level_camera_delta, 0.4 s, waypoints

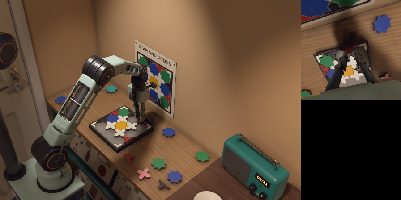R -50 1170 1350, 1 100 1, 67 0 -75, 27. Base. Camera 1241, 0 62 78, 100 0 0

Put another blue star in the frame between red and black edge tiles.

R560493475500501500525
